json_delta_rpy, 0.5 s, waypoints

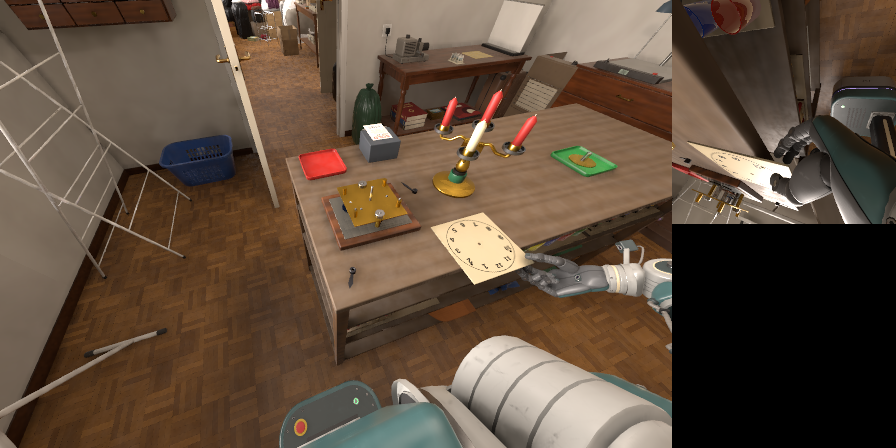R 235 -590 849, 73 68 10, 2 12 -99, 19, tips 15 30 124, 24 64 125, 6 63 125, -10 40 66, -21 39 59. Base. Head -20 50. Camera 122 -32 1354, 60 -22 -77, -34 -94 0

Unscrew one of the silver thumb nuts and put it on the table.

{"arm": {"position": {"x": -36.9, "y": -35.5, "z": 6.4}, "rotation": {"roll": 0.0, "pitch": 0.0, "yaw": 0.1}, "grip": 0.19, "thumb": {"thumb_x": 0.0, "thumb_y": -0.8, "thumb_z": 0.0}, "index": {"index_x": 0.0, "index_y": -0.1, "index_z": 0.0}, "middle": {"middle_x": 0.0, "middle_y": 0.4, "middle_z": 0.1}, "ring": {"ring_x": -0.1, "ring_y": 0.2, "ring_z": -0.2}, "little": {"little_x": 0.8, "little_y": -0.7, "little_z": 0.6}}, "base": {"forward": -0.1, "left": 0.0, "turn_left": 0.0}}
